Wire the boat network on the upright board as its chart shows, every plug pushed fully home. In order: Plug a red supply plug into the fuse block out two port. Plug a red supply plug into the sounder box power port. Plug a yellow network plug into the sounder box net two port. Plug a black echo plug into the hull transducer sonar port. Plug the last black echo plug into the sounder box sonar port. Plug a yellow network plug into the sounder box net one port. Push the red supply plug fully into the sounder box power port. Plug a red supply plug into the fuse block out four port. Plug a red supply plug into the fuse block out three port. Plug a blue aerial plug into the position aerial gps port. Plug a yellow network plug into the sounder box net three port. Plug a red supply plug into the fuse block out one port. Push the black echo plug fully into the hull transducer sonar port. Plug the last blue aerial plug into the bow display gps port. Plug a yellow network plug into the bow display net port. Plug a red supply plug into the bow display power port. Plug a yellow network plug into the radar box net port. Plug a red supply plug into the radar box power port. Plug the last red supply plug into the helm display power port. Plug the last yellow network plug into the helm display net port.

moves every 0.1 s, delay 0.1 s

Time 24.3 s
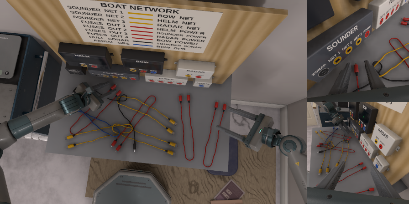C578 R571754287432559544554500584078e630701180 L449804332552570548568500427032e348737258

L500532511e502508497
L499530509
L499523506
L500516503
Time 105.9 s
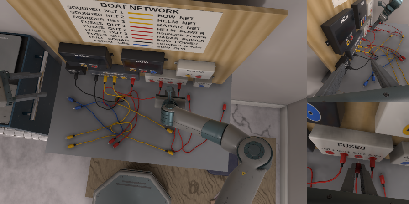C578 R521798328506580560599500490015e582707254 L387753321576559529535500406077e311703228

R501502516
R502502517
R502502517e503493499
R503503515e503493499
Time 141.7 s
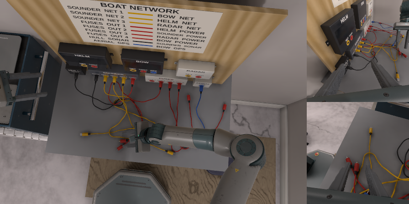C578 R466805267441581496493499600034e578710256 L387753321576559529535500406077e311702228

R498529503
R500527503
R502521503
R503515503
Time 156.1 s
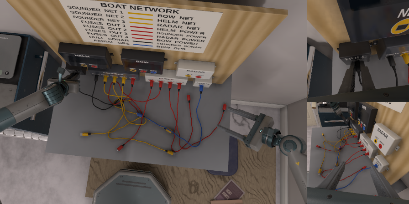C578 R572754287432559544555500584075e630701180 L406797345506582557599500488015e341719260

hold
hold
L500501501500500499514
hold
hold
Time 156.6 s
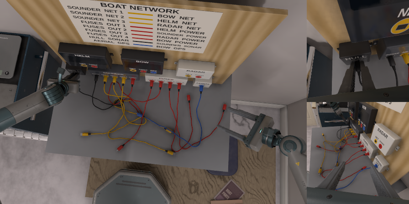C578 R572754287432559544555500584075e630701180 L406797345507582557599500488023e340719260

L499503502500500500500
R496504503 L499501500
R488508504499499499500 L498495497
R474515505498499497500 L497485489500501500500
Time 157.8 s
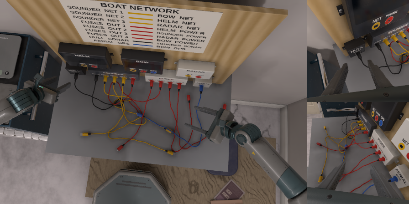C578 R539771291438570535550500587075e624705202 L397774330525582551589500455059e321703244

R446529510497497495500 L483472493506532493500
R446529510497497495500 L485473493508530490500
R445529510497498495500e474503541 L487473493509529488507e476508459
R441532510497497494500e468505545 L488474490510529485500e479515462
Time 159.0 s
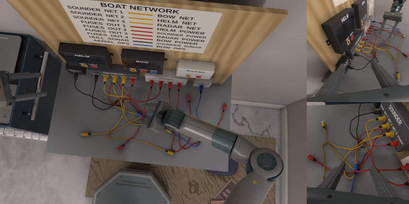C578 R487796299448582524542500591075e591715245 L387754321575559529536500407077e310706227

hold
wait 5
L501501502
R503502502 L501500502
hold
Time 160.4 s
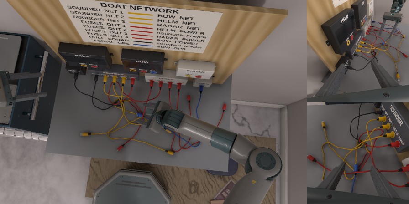C578 R487796299448582524541500591075e591715246 L387753321575559529536500407077e310706227

R496508505500500500460
R491513507499500500463
R488516508499500500489
R487521507
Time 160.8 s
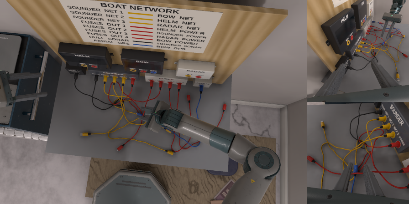C578 R486798299448582524542500591033e589717247 L387753321575559529536500407077e310706227

R491524506
R495527505e497510499
R500529503e501510496
R506527500 L501501502
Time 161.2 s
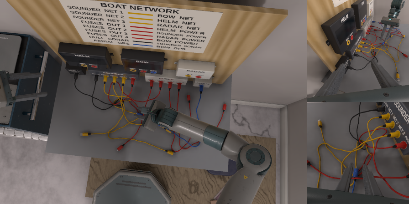C578 R482805301448582524542500591028e584722249 L387753321575559529536500407077e310705227

R509522498
R510516498
R509511498
hold
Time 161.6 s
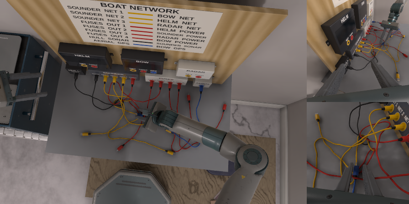C578 R483811300448582524542500591028e585724248 L387753321575559529536500407077e310705227

hold
hold
R502503502500500500472
hold
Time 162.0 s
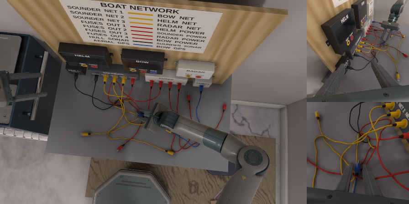C578 R484812300448582524542500591028e586725247 L387753321575559529536500407077e310705227

hold
hold
R502502502
R501497501
R501491501
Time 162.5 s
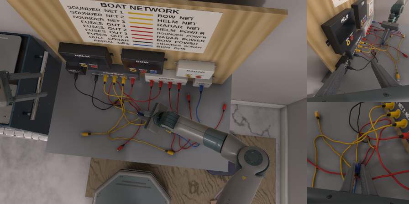C578 R485812300448582524542500591016e586725247 L387753321575559529536500407077e310705227

R501482500
R502477499
R501478499
R501483499e510484497
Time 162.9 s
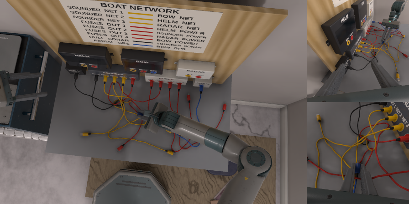C578 R485807299448582524542500591016e587722247 L387753321575559529536500407077e310705227

hold
hold
R502501502
hold
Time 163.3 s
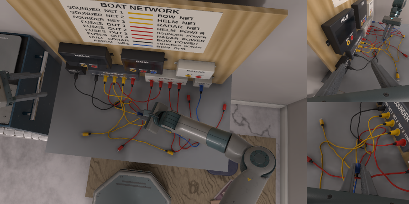C578 R484802299448582524542500591016e588719247 L387753321575559529536500407077e310705227

hold
hold
R500498501498501496500
R497493501495502492500
R492484500491506484500
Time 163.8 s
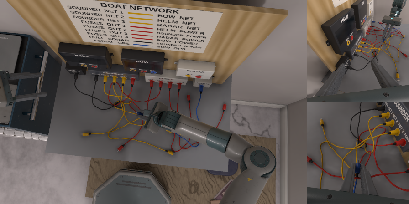C578 R485802299449583524542500591016e588719247 L387753321575559529536500407077e310705227

R490476500488510478500
R490467500487517477500
R493461501488523480500e458452530
R496458503490529486500e469454521
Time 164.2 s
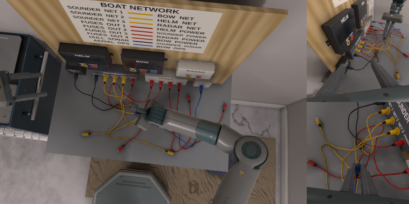C578 R481795298468593518550501586016e577710256 L387753321575559529536500407077e310705227

R499459504493531491500e478458514
R500467504495526495500
R500477503497519498500
R500487503498511499500
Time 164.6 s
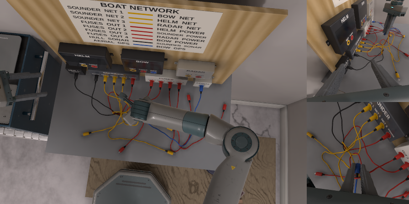C578 R480782299485597517575500566016e568699262 L387753321575559529536500407077e310705227

hold
hold
hold
R500501500
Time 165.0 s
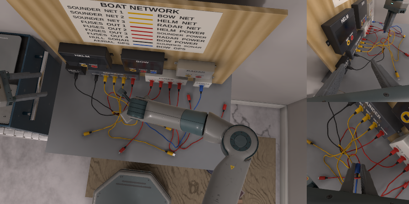C578 R480779300488598517581500559016e566697263 L387753321575559529536500407077e310706227

hold
hold
hold
hold
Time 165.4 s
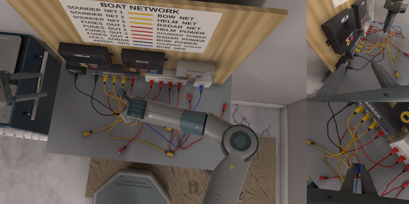C578 R480778300488598517581500558016e566697263 L387753321575559529536500407077e310706227

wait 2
R500504500504498503500
R500508500509496507500
R499514498517492514500
R499518497523488521500
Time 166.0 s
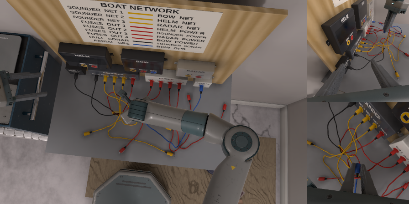C578 R480779300486597521580499559016e568698262 L387753321575559529536500407077e310706227

R497518497528486527500
R496515497531486530500
R493509498531487532500
R493504499529489531500
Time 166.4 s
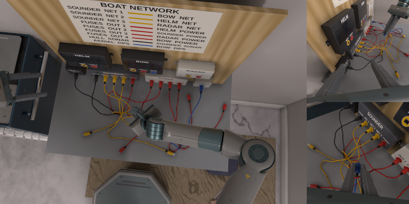C578 R479784299460581542572500569016e586712250 L387753321575559529536500407077e310706227

R491499501526491528500
R489495503522492524500e520575437
R486492506517494519500e506570447
R481487511512496513500e493557466
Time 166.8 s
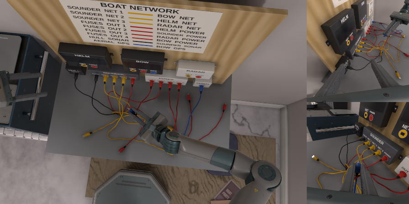C578 R476784298433550555564501577016e597734232 L387753321575559529536500407077e310706227

R476483515e484543484
R472480517503500504500e478532497
R472482516e477526502
R478487512e482520501
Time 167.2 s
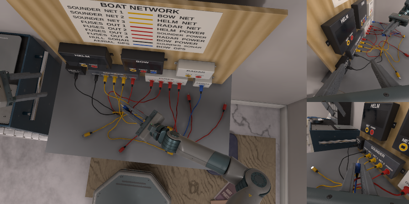C578 R469779302426536557561500579016e593749227 L387753321575559529536500407077e310706227

R486492508e488516498
hold
hold
hold
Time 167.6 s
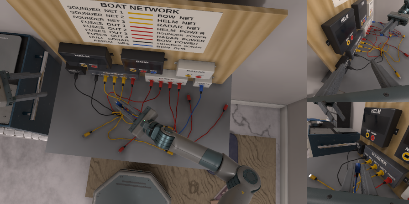C578 R463774305427536558562500579016e587753229 L387753321575559529536500407077e310705227

hold
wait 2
R500502501
hold
hold
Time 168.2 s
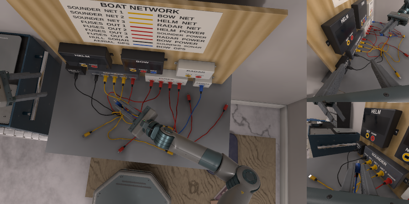C578 R462774305427536558562500579016e587753229 L387753321575559529536500407077e310705227

R505501504498503497500e499508493
R511500508495506494500e496510495
R521496514490513489500e493504503
R531493519485519485500e490493516
R539489522481526484500e486483527
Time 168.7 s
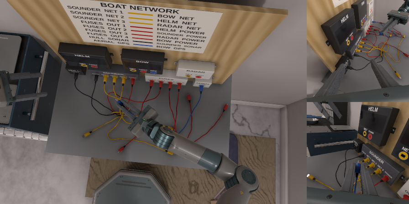C578 R465774307432542560566500575016e585754229 L387753321575559529536500407077e310706227

R545487524479530484500e484471536
R549485524480534487500e482468537
R551482524482537489500e479468537
R551481524485540493500e476474533
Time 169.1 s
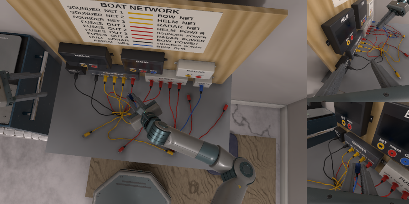C578 R478769314459564565585501552016e580748239 L387753321575559529536500407077e310705227

R549480524489541495500
R544484525493539498500e478479525
R538490525496534499500e485473522
R529500525498525499500e493472517
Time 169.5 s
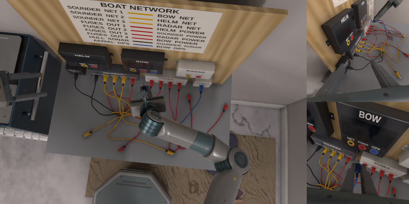C578 R493763321492575565599501512016e573741248 L387753321575559529536500407077e310706227

R519509523499515499500e497480511
R511512519
R505511514
R502508508
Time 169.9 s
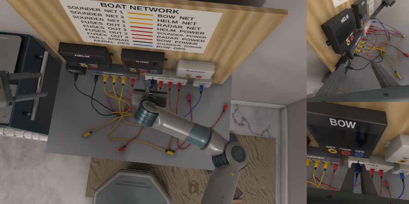C578 R500764328507576564599500489016e570735253 L387753321575559529536500407077e310705227

hold
hold
R501502502
hold
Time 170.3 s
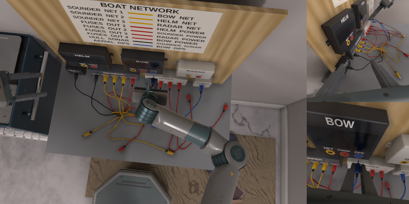C578 R501765329507576564599500489016e570735253 L387753321575559529536500407077e310705227

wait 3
R501501502
hold
hold
R500501505499501501500
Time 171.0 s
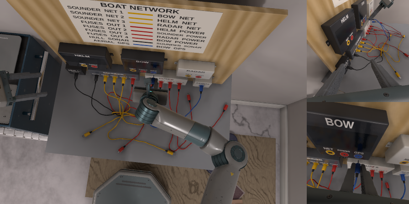C578 R501765330507576564599500489016e570735253 L387753321575559529536500407077e310705227

R500500508
R500499513
R501500515499500500500
R501500517
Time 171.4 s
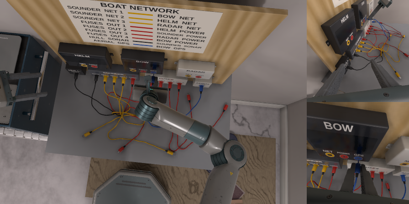C578 R501765332507577564599500488016e569734253 L387753321575559529536500407077e310705227

R502501518
R503501517
R503502515
hold
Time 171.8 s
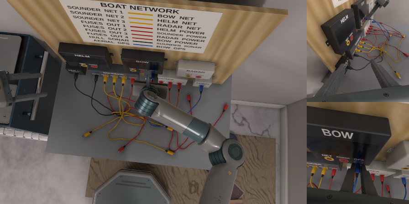C578 R501764335507578562599500488016e567733255 L387753321575559529536500407077e310705227

R503502512
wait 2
R502502505
R501502502501500500500
R501502501
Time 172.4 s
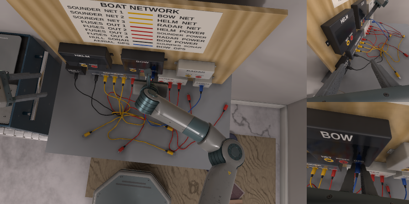C578 R501764336507578562599500488016e567733255 L387753321575559529536500407077e311706227

hold
hold
hold
R501502501501500500514
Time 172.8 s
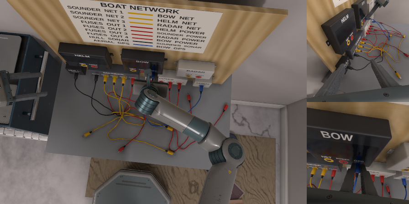C578 R501764336507578562599500488016e567733255 L387753321575559529536500407077e310705227

hold
hold
R501502502
R501499500 L506502500499501500500
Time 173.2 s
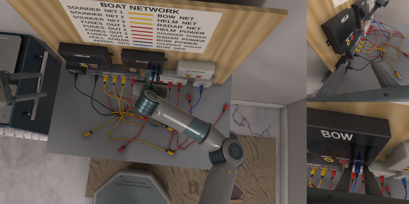C578 R501764336507577563599500488030e567733255 L387753321575559529536500407077e310705227

R500494496 L514504497499503502500
R501486488 L529508491498505505500
R503478478499498501500 L547511485497508508500
R513476470498494501505 L562515480497510511500
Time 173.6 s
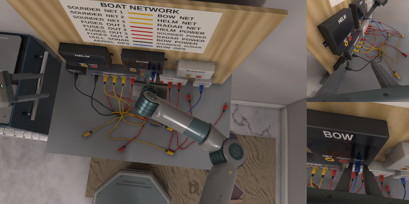C578 R501762334507577563599500488030e568732255 L391754320575560527534500406077e311706228

R526480465497488500500 L572516477497512512500e513491523
R541489465496483500507 L576516476497513512500
R554496467496478500500 L577516476498513511500
R562501469496474500506 L578516477498513510500
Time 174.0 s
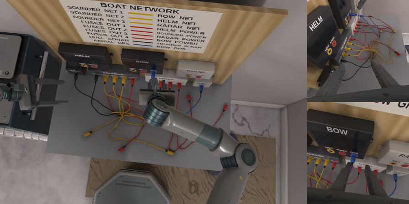C578 R507755323501579562600500498042e579729250 L412758313570570516522500402077e317705238

R565503470497472500500 L578517478499513509500
R566503469499472500507e578477420 L578516478499513508500
R566502469501472501500 L578516479499513508500
R566502468503472502507 L578515479500514507500e547493541
